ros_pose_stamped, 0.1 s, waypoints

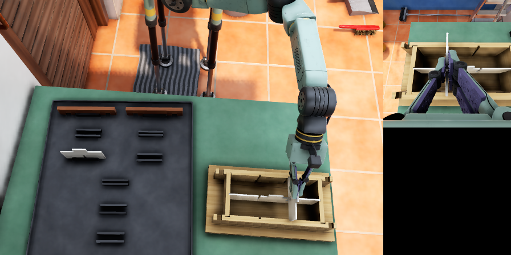R 881 357 163, 68 1 -74, 0 -100 -1, 3. Base. Camera 1089 78 1048, -38 -1 -93, -7 100 2
pose: {position: {x: 0.8811, y: 0.3574, z: 0.1631}, orientation: {x: -0.932, y: 0.001, z: -0.364, w: 0.004}}
gripper: {position: 0.0033}
base: {forward: 0.0000, left: 0.0000, turn_left: 0.000}

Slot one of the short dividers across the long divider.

pose: {position: {x: 0.8806, y: 0.3571, z: 0.1607}, orientation: {x: -0.932, y: 0.001, z: -0.362, w: 0.003}}
gripper: {position: 0.0000}
base: {forward: 0.0004, left: -0.0004, turn_left: 0.000}
